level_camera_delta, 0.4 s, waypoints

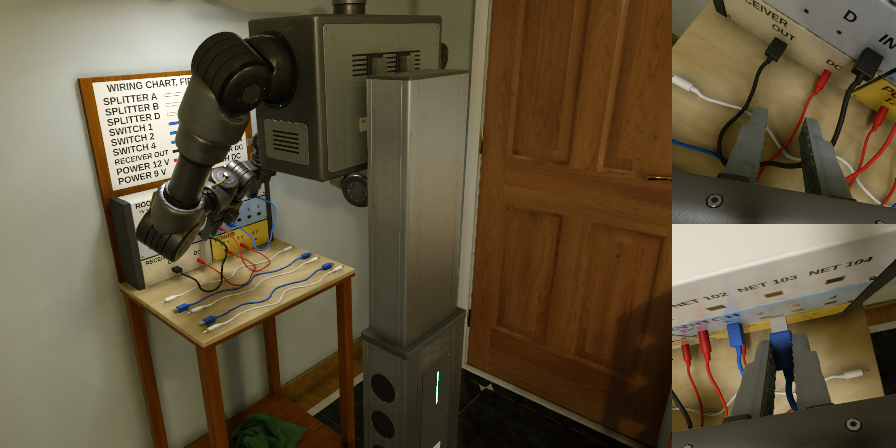R -278 445 1505, -35 87 35, 70 0 72, 15. L -371 501 1304, -52 82 24, 41 -1 91, 27. Base. Camera 656, -1 35 94, 100 3 0

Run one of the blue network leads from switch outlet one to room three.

R498502503500500500485 L500500499500500500500
